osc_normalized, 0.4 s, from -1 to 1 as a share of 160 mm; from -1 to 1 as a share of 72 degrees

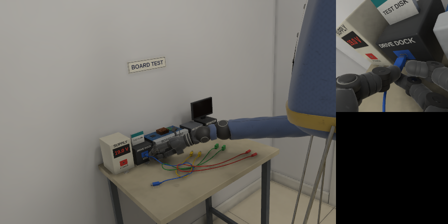R 815 -135 59, 80 51 -32, 21 -74 -64, 0, tips 0 2 171, 15 27 160, -15 13 180. Base. Camera 53 648 585, 60 -74 -29, -79 -60 -10

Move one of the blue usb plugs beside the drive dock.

[0.030, -0.006, 0.005, 0.000, 0.000, 0.000, 1.00, 0.000, -0.076, 0.015, 0.000, 0.000, 0.000, 0.000, 0.000, 0.000, 0.000, 0.000, 0.000]
